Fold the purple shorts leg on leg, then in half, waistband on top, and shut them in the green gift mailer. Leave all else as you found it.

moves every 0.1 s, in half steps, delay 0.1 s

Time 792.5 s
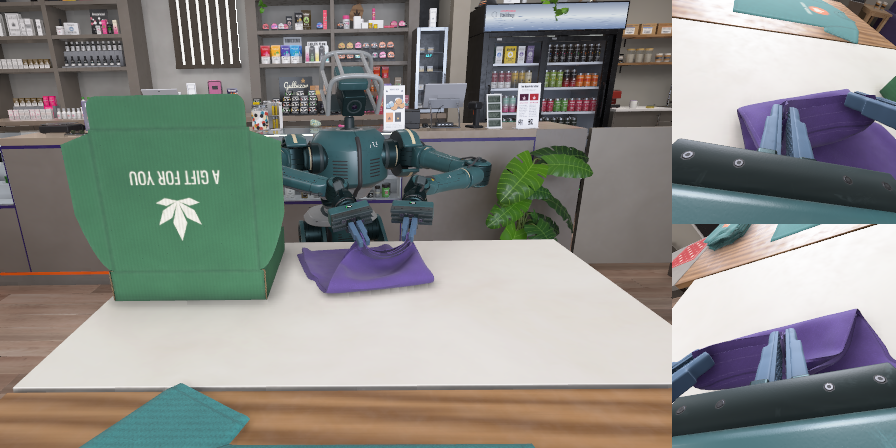C518 R518595511531543415405515473007e431555573 L546595516474540412404500528007e619573611

R495514546 L493514547e517508516
R495516546 L495516546
R496516543 L494518544
R495516539e498502501 L495516539
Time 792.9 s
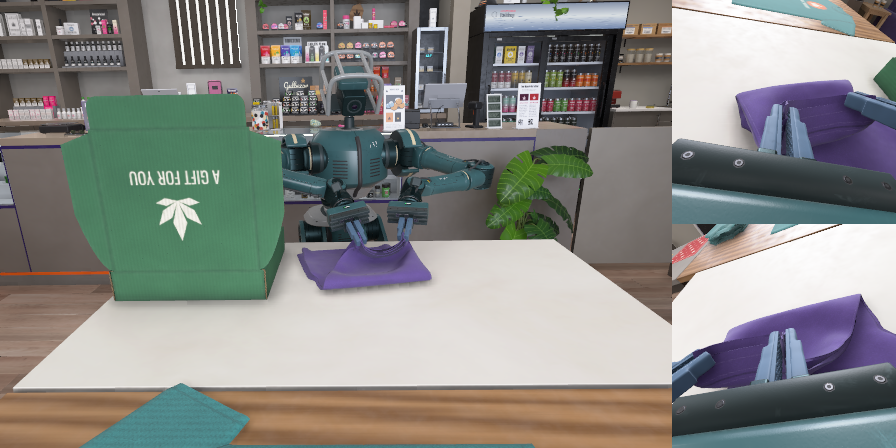C518 R517599521531543415405515473007e429556574 L545599527474540412404500528007e622575615

R497510524 L497510524
hold
hold
L500500500
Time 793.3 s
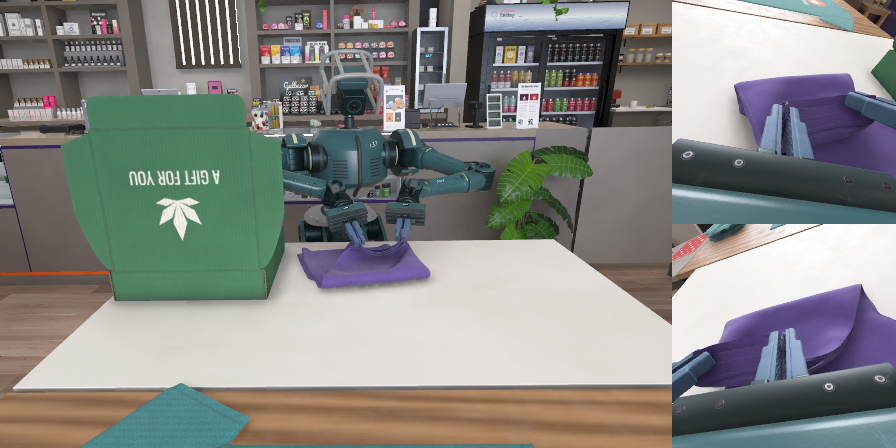C518 R517601525531543415405515473007e428557574 L544601531474540412404500528007e624578617

hold
R499500503 L499500503
R498506513 L498506513
R498512522 L498512522
R497514524 L497514524
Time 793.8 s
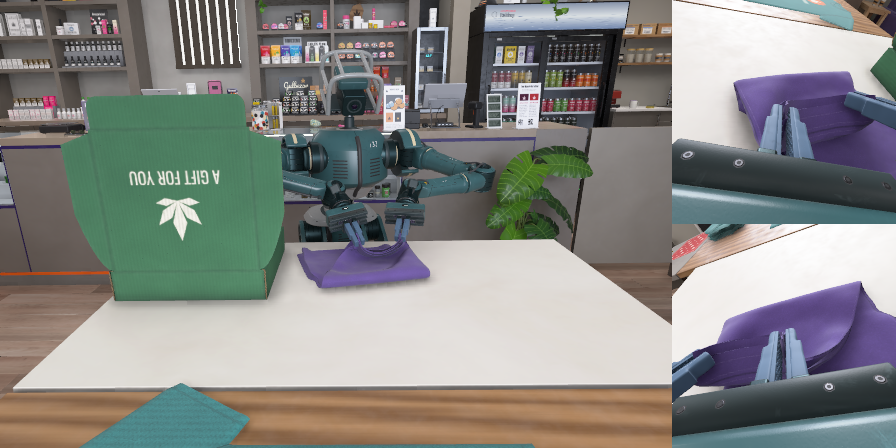C518 R516601527531543415405515473007e428557574 L544601533474540412404500528007e624578617

R499514523 L497514524
R499512519e514484497 L499512519
R500510518e520460496 L499510516
R500508513e523454497 L500508513
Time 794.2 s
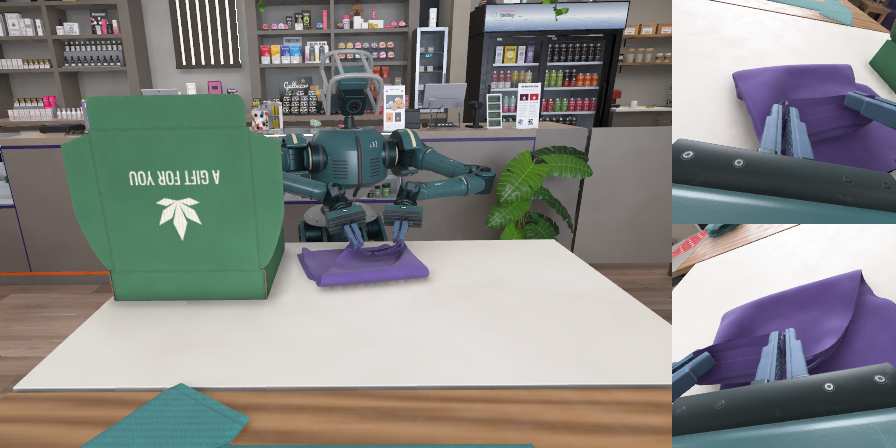C518 R516604532531543415405515473007e429557574 L543604537474540412404500528007e625581619

R498508510e524454499 L498508510
R497506508e521458500 L499508507
R498504505500500500503e521468500 L498506505500502500503
R499502503 L498502505
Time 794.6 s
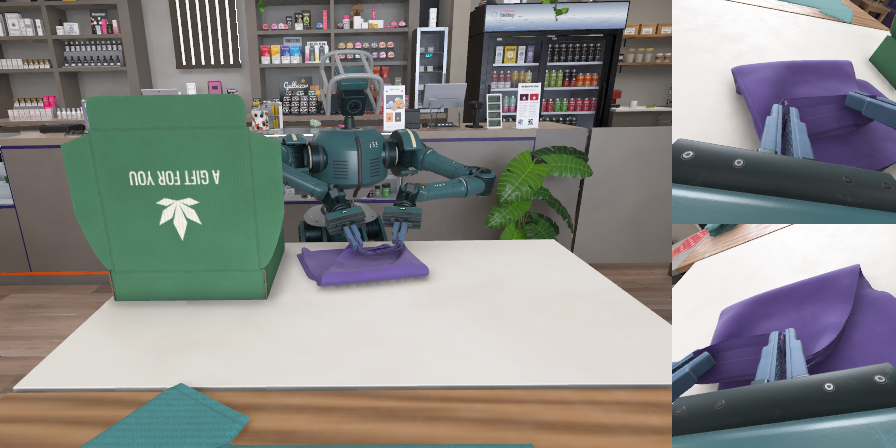C518 R516606534531543415405515473007e433547573 L543606539474540412404500528007e626582620

R499500503500500500511 L499500503500500500511
L499500503
R501500502501500502512 L499500503500500500511
R499500503 L499500503
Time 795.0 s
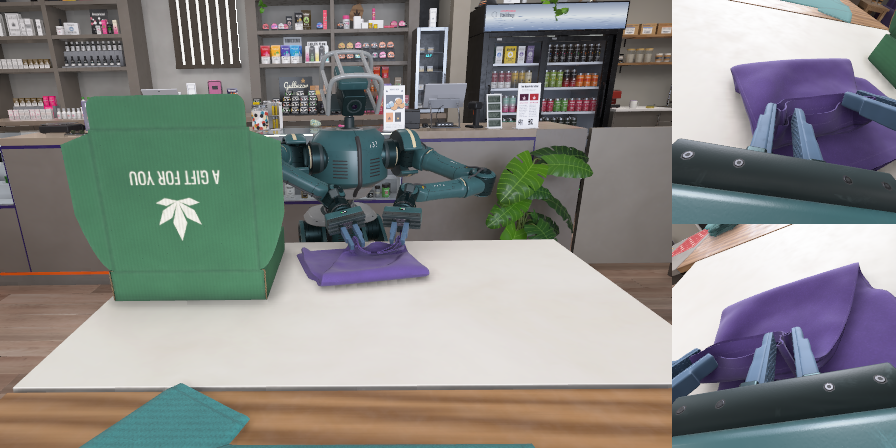C518 R516606534531543415405515473025e435545573 L543606540474540412404500529024e626583620

R500500504 L500500504
R499500507 L499500507501500502500
R499500512502500499500 L498500510503500501500
R499500514504500500500 L499500514503500501500
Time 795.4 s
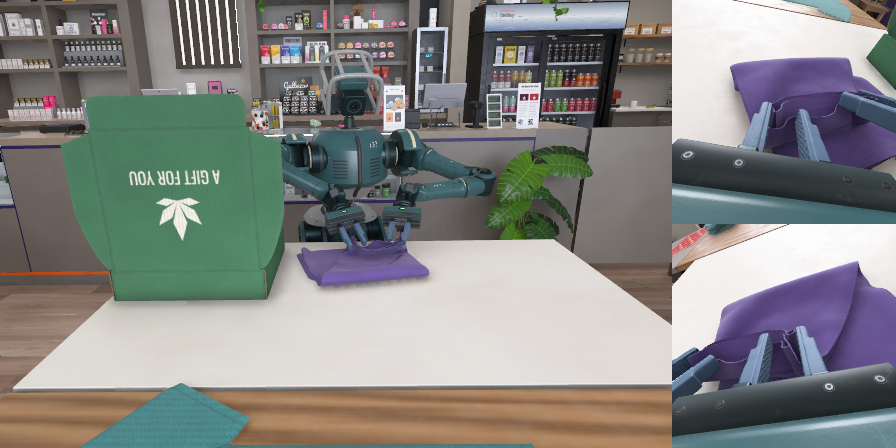C518 R516606536531543415405515473030e435545573 L543606541473540412404499529030e626583621

R498500517e501490502 L498498517503500501500
R498498522503500501500 L498498522504500500500
R497498524 L497498524e506494503
R497498529503500501500 L497498529503500501500e507494505
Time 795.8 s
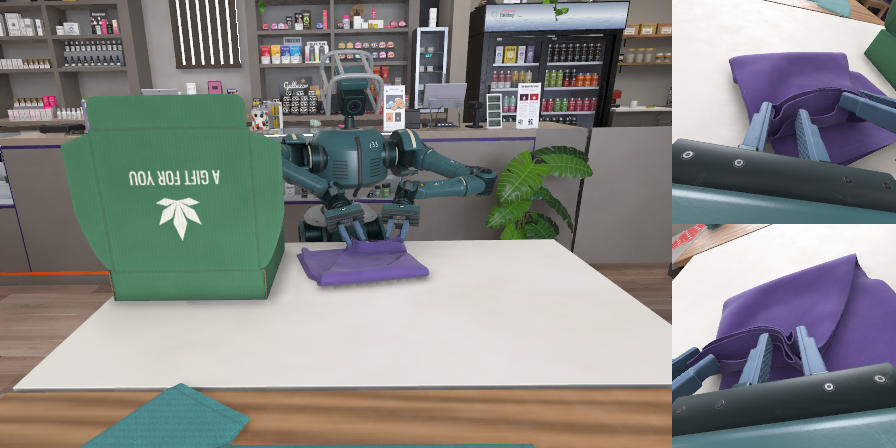C518 R515606540530545416405515474030e435544574 L542606546473542413404498529030e627583621

R497498533504500500500 L496500531503500501500e505496504
R496498536 L496498536503500501500
R494498537503502501500 L495498539503500501500
R496498540503500501500 L496498540504498500500
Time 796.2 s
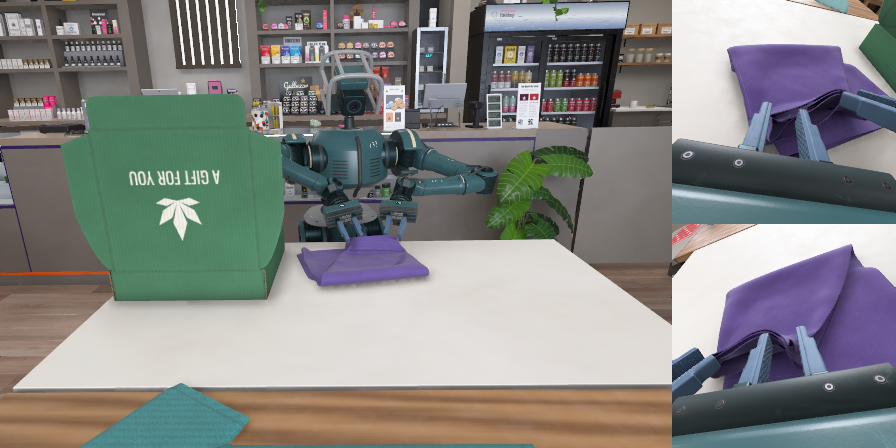C518 R514605547530547417405516474030e435543574 L541605553473544414404497529030e628582622

R497498538503500501500 L496498536
R498500522 L496498522
R498500505
hold
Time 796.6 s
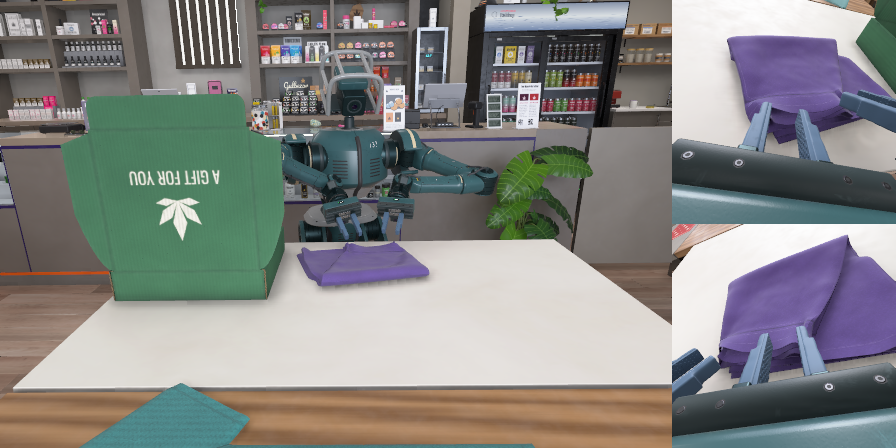C518 R513605553530549418405516475030e436543573 L541605560474545415404497528030e629583623

hold
R494490497507508496505 L507490496506506495505
R485478492512516493510 L514480493511512490510
R482474491515518494500 L518474491511514487500
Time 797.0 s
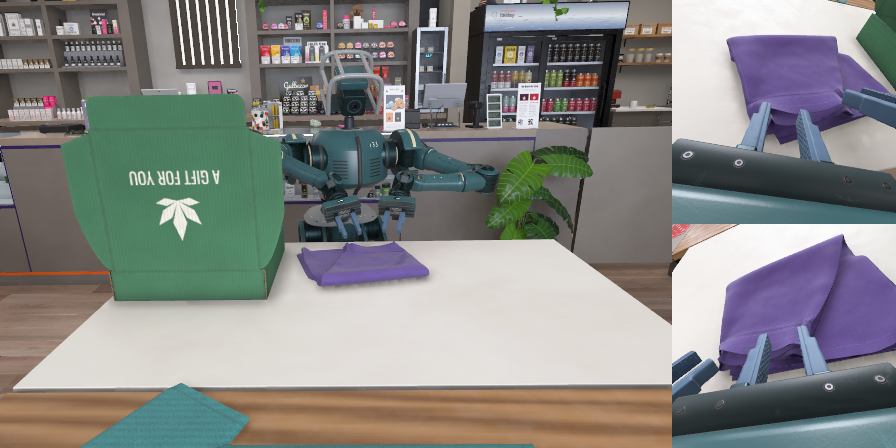C518 R512603553527551418404518479037e436542574 L542604559472548417405499531036e629581623

R484476490517520493505 L519476492511514487505
R485478490517520493500 L517478493512514489500e514446509
R487478489515518494505 L517480493512512489505e507450505
R490480489515520494500 L516482492511514487500
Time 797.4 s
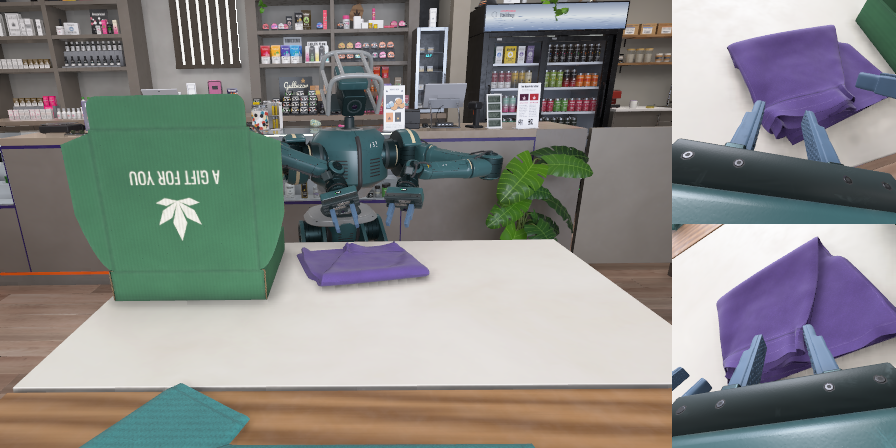C518 R509598551518560422403524496049e432539577 L546598557469558425409504541049e633570625

R492484489515520494505e498484505 L516486492511514487505
R494490489515518494500e502486504 L519488492511512487500
R494494489515518494500 L517492493511512487500
R496496488517520493500 L516496492513514486500
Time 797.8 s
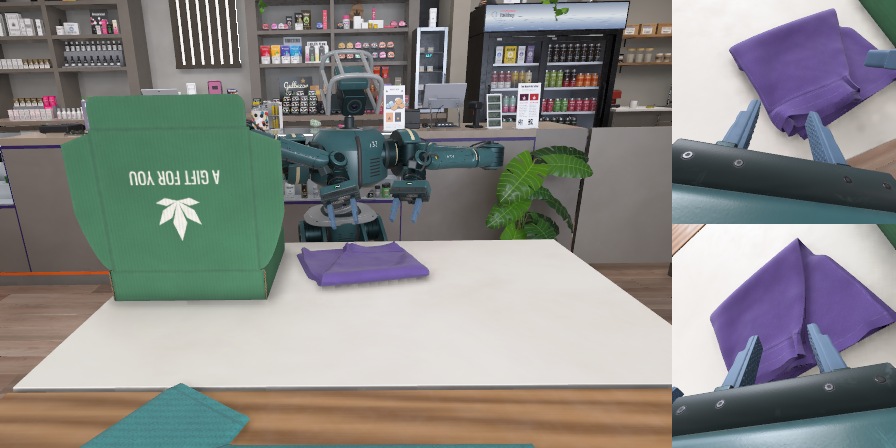C518 R507595548510568428405528513055e431536578 L549595556468567433414509550055e634561626

R498498488519522492500 L518500491513516486500
R501500488519524492500 L518500491513516486500
R501500488517524493500 L516500492513516486500
R502498487517522493500 L516500492515516485500
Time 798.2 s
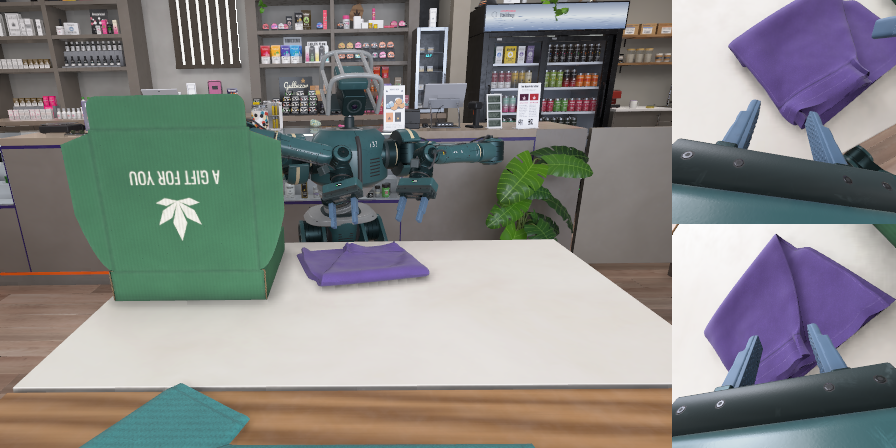C518 R507595546502577437411530533055e432535577 L553595554468577444422512561055e634557626

R504500486519522492500 L516500492515516485500
R505500488519522492500 L516500492513516486500
R507500487517522493500 L518500491513514486500
R509500486517522493500 L518498491513514486500
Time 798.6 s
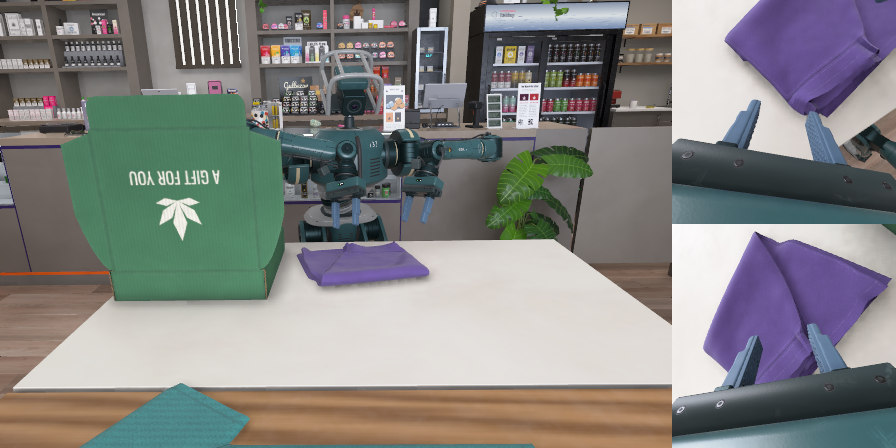C518 R508595543497585448420529552055e435536576 L557595552470585457431513572055e631554624

R509500486519522492500 L518498491512516485500
R511500487519522492500 L518500491512516485500
R513500486517522493500 L518500491513514486500
R515500485517522493500 L517500489513514486500
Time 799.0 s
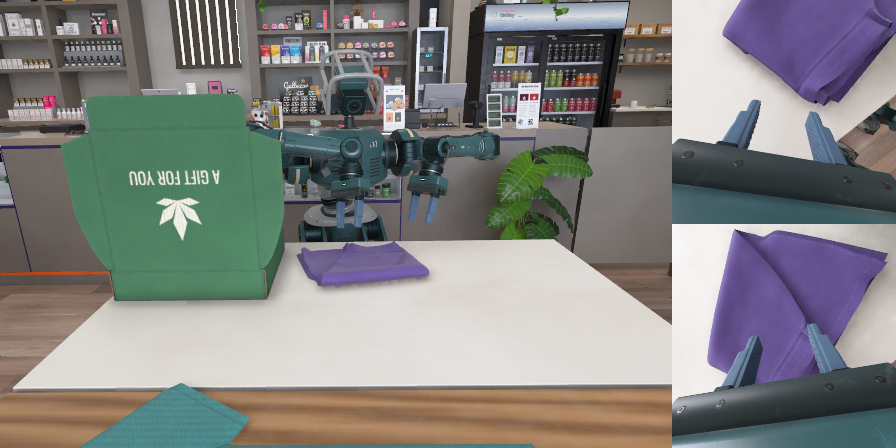C518 R510595540494592461432524569055e439537574 L560595550476592469442512580055e628552620

R517502484518522491500 L517500489515516485500
R517502484518522491500 L517500489515516485500
R519500485517522493500 L519500488512516485500
R521500484517522493500 L519500488512516485500
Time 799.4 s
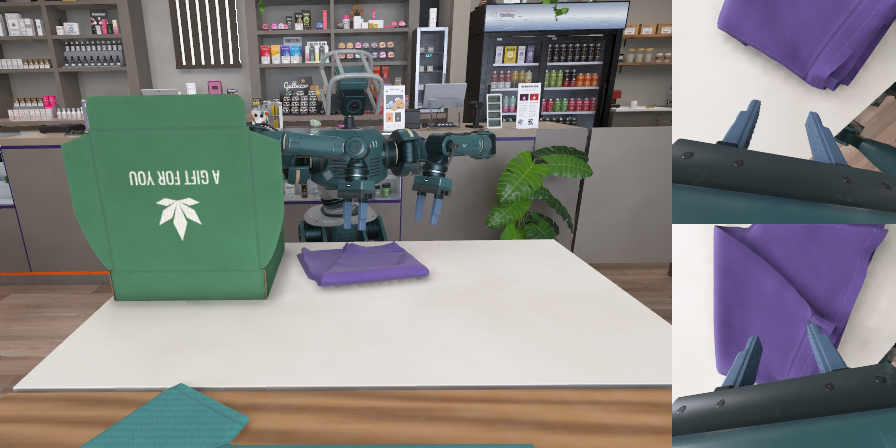C518 R514595537494597475446518582055e444539572 L564595547483597482453509588055e622551615

R525500482519522492500 L519500488513514486500
R525500482519522492500 L517500489513514486500
R526500482517522493500 L519500488512516485500
R529500482517522493500 L518500486512516485500
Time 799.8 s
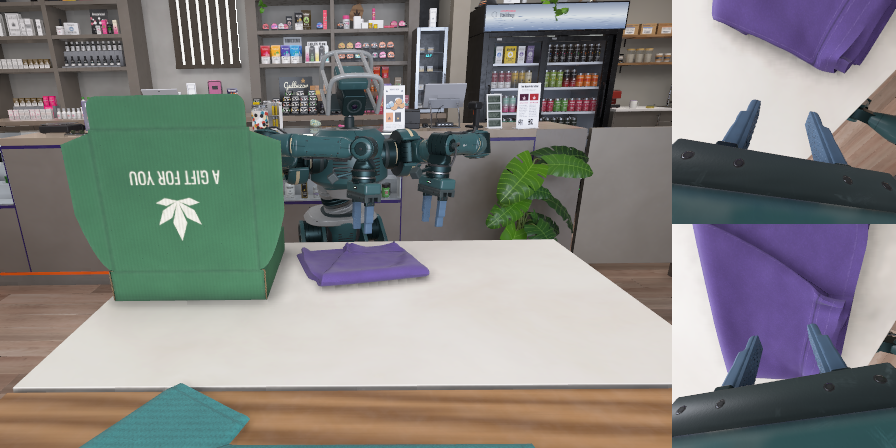C518 R519595533497599490462508592055e452542570 L568595545492599493465504594055e616549611

R527502483517520493500 L516500487513514486500
R517500489509512495500 L510500493507508492500
hold
L501498502500500500500
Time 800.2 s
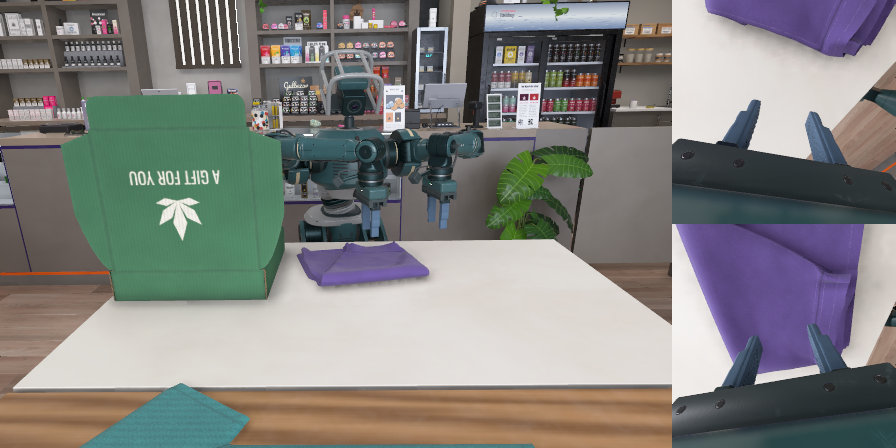C518 R523595530500600500473500596055e460544569 L571595543500600500473500596055e610548607

R500500500500500500500 L500500500
hold
hold
B501499500
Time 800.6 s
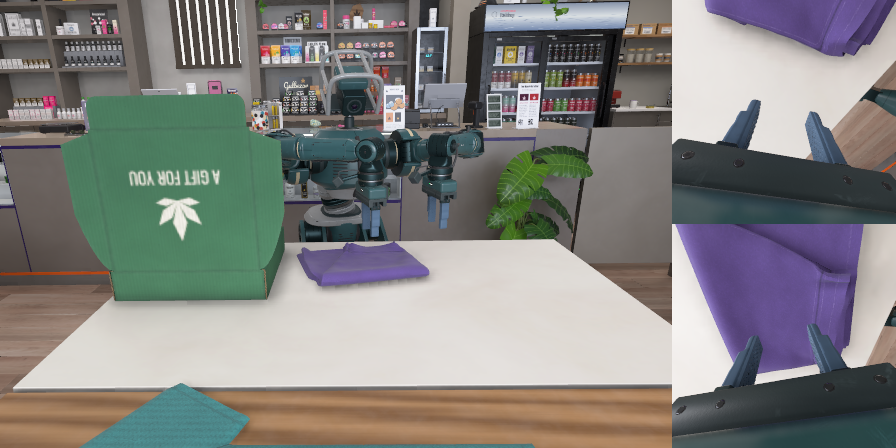C518 R523595530500600500473500596055e460544569 L571595543500600500473500596055e610548607

B507495496
B518487490
B529479483
B536473479
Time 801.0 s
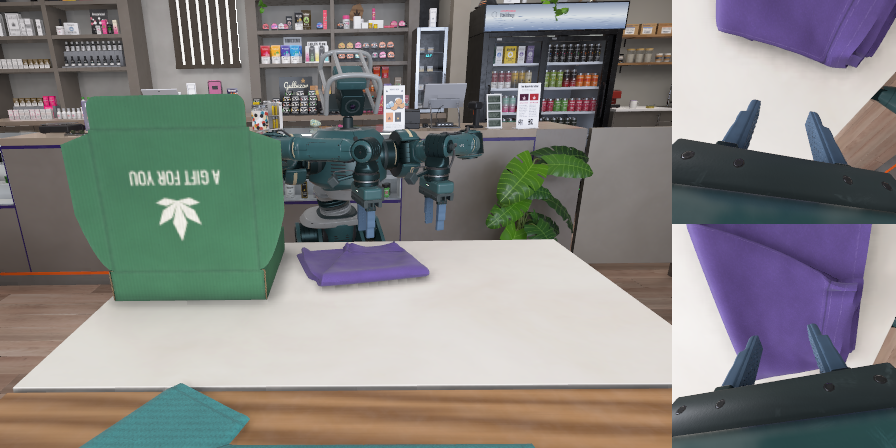C518 R519594524500600500475500597055e457544566 L566595536500600500475500597055e607548601

B538471478
B534474480
B527480484
B516488490
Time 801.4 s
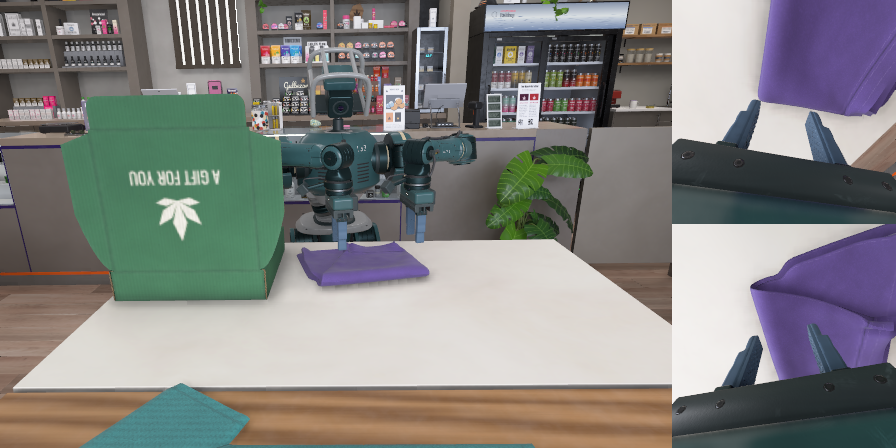C518 R501595506500600500481500598055e442544551 L549595514500600501481499598055e595548577

hold
hold
hold
hold
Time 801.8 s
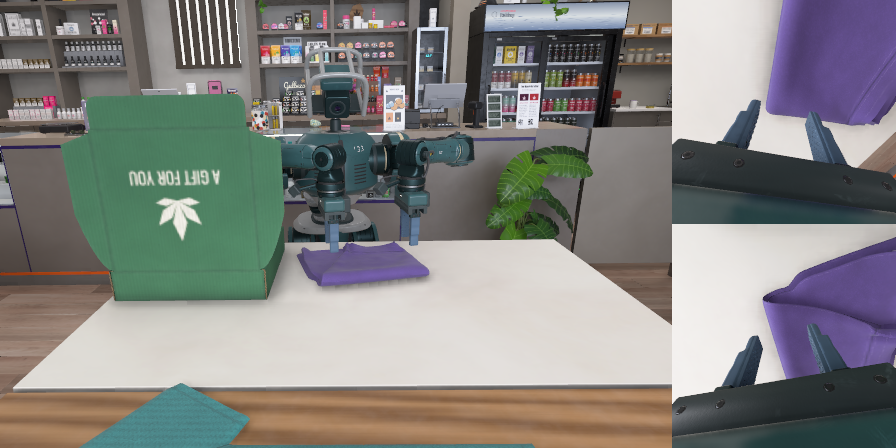C518 R498595503500600500482500598055e438544548 L546595511500600500482500598055e591548571

hold
hold
R504514498504500500500 L502514499504500500500
R506530495508500503500 L504530498508500503500
R506536495511500503500 L506536499510500502500
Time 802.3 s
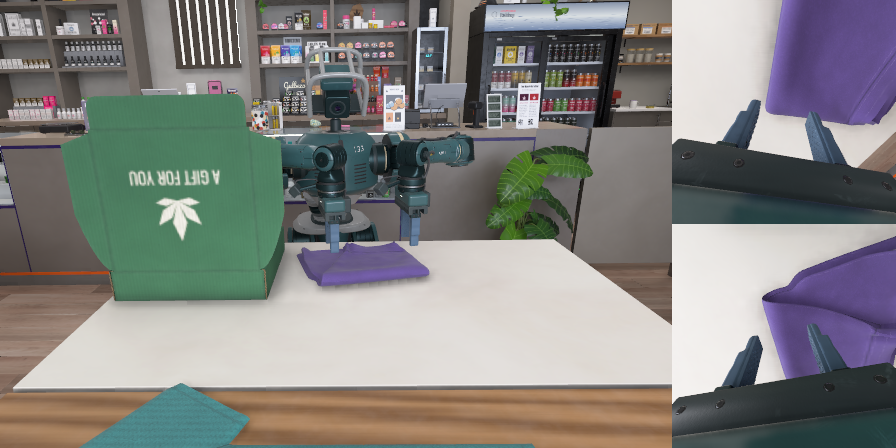C518 R498596503500600501482499598055e439545548 L547596511500600501482499598055e591549571

R507532496510498502500 L506532499510498502500
R505528497510498502500 L503530501510498502500
R503528496510500502500 L503530501510500502500
R504526498510500502500 L502528499510500502500
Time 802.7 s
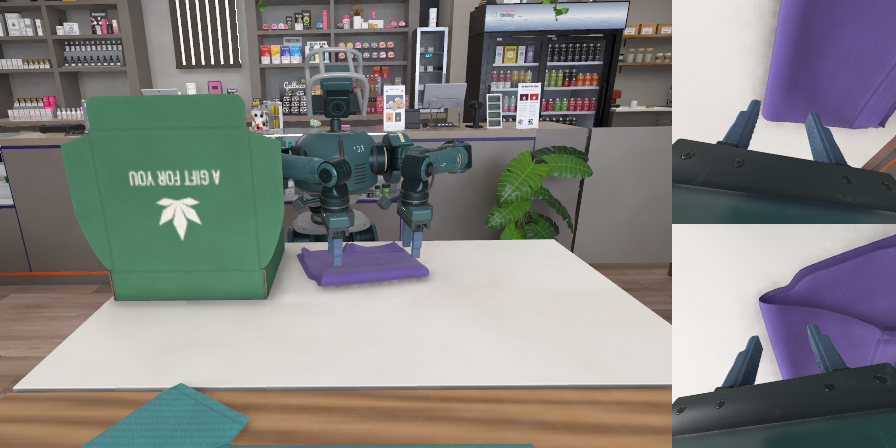C518 R500603502498600509482491598055e445550546 L548603511498600509481491598055e589553569

R503526501510500502500 L500526500510500502500
R501524502 L501524502
R498522501 L503522501
R500520500 L502520499
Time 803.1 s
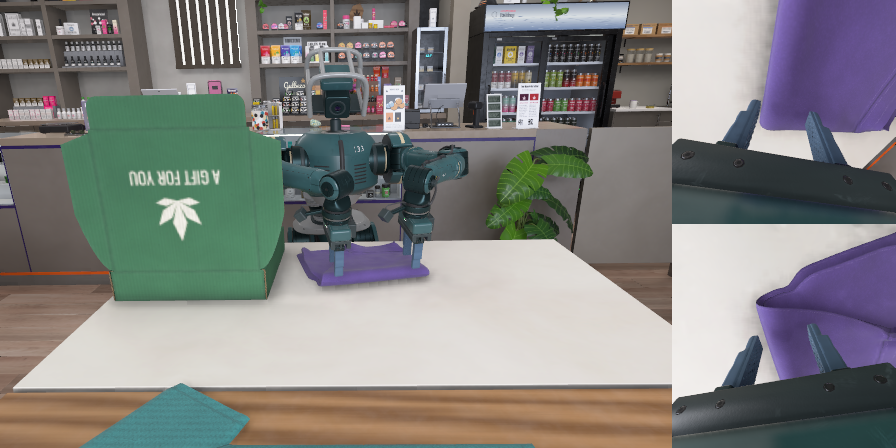C518 R500609502497599516482484597055e448554546 L548609511497599516482484597055e587557568

R500520500 L500520500
R500520500 L500520500
R500518500 L500518500
R500518500 L500518500
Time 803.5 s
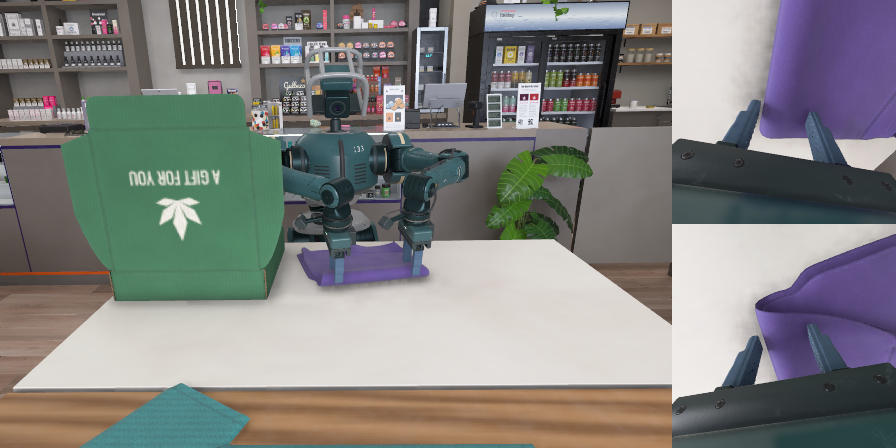C518 R500613502497599515482484597055e448556545 L548614511497599515482484597055e587559568

R500516500 L500516500
R499514498 L500514500
R499512498 L500512500e501496502
R500508500 L500508500e501496502
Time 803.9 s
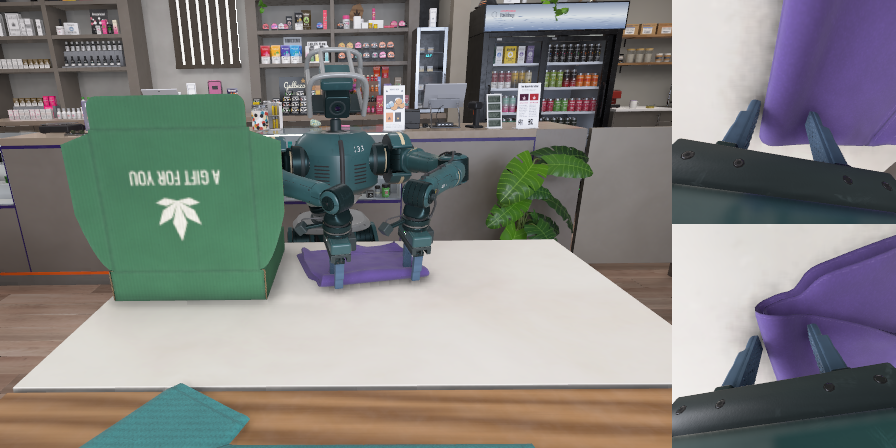C518 R500617502497599515482484597055e448558545 L548617511497599515482484597055e587561568

hold
hold
R500504504503500501494 L499502503503500501494
R499504507504500500488 L498502505504500500488
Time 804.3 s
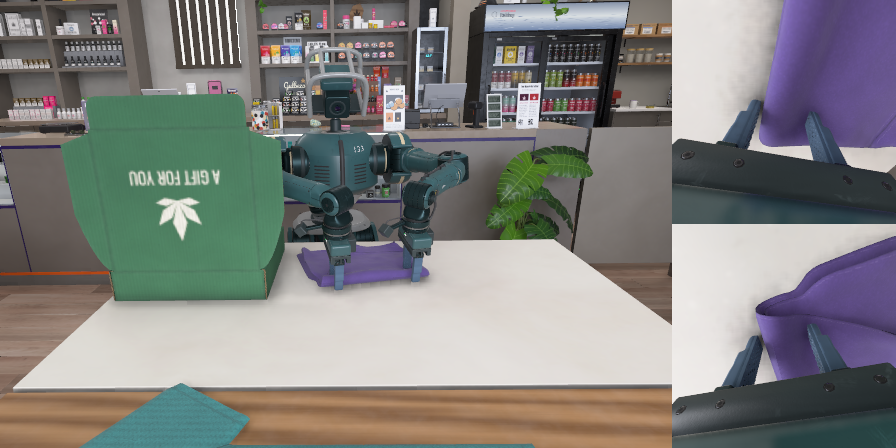C518 R500617502497599515482485597055e448558545 L548618511497599515482485597055e587561568

R499504507505498502500 L497504508505500502500
R499502507505498502490 L499502507505500502490
R497502508507500501490 L499502507505500502490
R497502508507500501494 L498502505505500502494
